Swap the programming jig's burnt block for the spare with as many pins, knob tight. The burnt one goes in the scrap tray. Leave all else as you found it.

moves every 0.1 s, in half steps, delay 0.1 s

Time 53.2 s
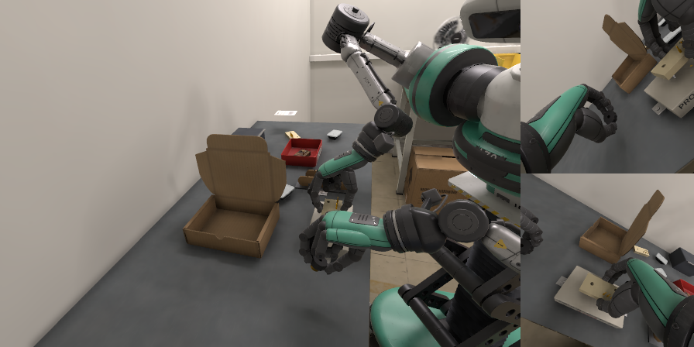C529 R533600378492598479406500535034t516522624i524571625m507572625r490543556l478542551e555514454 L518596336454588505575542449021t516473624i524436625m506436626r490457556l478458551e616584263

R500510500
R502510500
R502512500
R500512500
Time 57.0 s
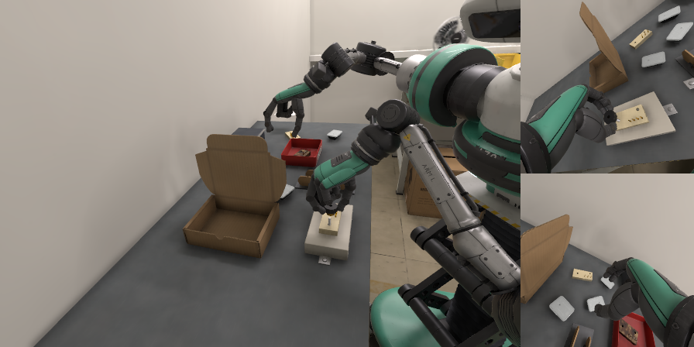C529 R507572438475597494412479542056t515511625i524582626m507582625r490540566l479540559e590545501 L530593371500600500599500485021t515473624i524436625m506436626r490457556l478458551e582590300

R438504590517512525500
R447502578515510522500
R457500560512508519500
R476500533 Lt503482495i498510497
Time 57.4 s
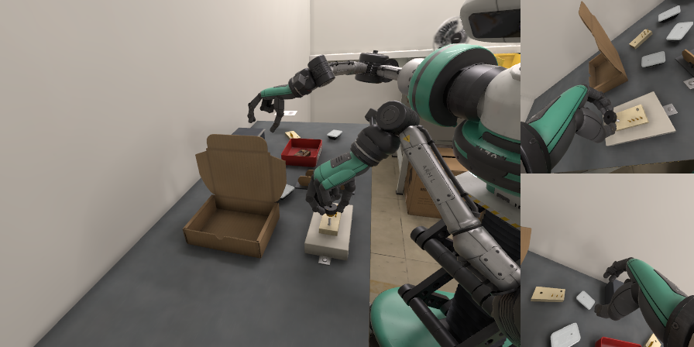C529 R495573455460591507419461545056t515511625i524582626m507582625r490540566l479540559e594551502 L530594371500600500599500485021t514473624i524436625m506436626r490457556l478458551e582590300

hold
R500498500
hold
hold
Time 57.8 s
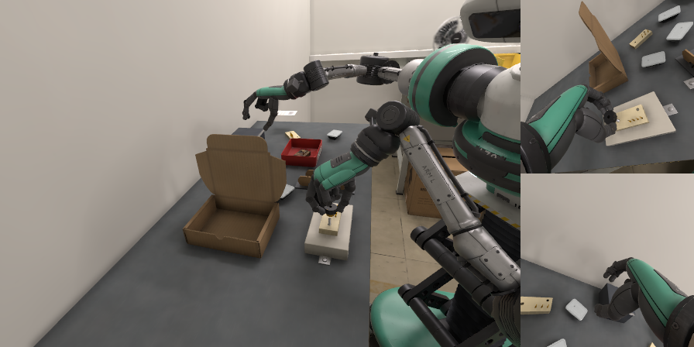C529 R492573458457590509421458545056t515511625i524582626m507582625r490540566l479540559e594551502 L530594371500600500599500485022t515473624i523436625m506436626r490457556l478458551e582590300

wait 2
L500500498i499509497m500509496
L500504498
L500508498
L500510500
L500510500
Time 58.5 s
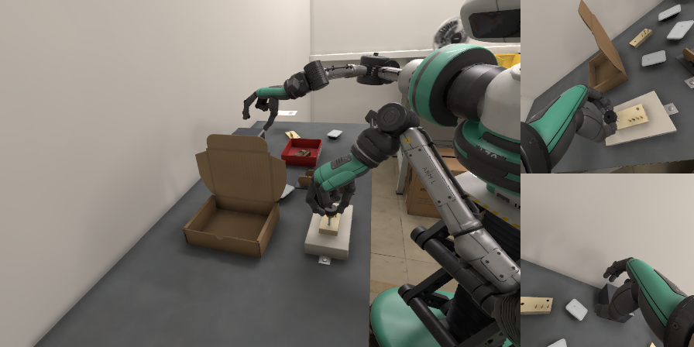C529 R492573458457590509421458545056t515511625i524582626m507582625r490540566l479540559e594551502 L530595371500600500599500485022t515473624i524436625m507437625r490457556l478458551e582591299

L500512500
L500512500
L500512500
L500510500
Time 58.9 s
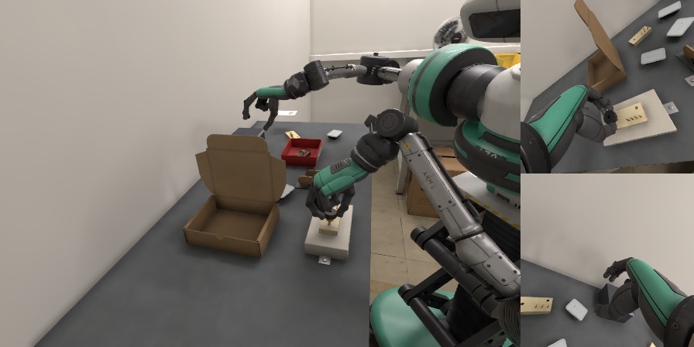C529 R492573458457590509421458545056t515511625i524582626m507582625r490540566l479540559e594551502 L530597371500600500599500485022t515473624i524436625m507437625r490457556l478458551e583592299

L502510500
L502512500
L502512500
L502510500
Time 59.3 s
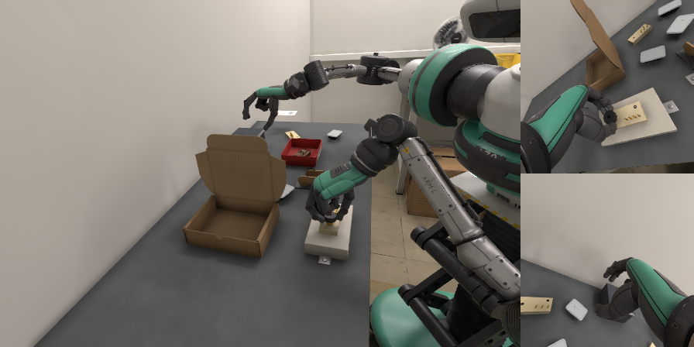C529 R492573458457590509421458545056t515511625i524582626m507582625r490540566l479540559e594551502 L530599371499600500599501485021t515473624i524436625m507436625r490457556l478458551e584593298

L500498500
L500498500
hold
hold
